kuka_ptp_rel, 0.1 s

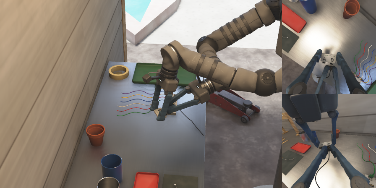R joints 56 19 -74 104 20 -98 107, 674 -20 137, 95 -1 -31, -1 -100 0, 9. L joints 79 -4 -55 45 85 -116 78, 723 -7 141, 25 0 -97, -1 -100 0, 53. Camera 1290 1321 1229, -29 -77 -57, -93 36 -2

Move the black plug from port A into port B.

R: PTP_REL {A1 0.02, A2 0.07, A3 -0.03, A4 -0.20, A5 -0.12, A6 0.33, A7 -0.06}
R: GRIP(0.4)
L: GRIP(40.1)
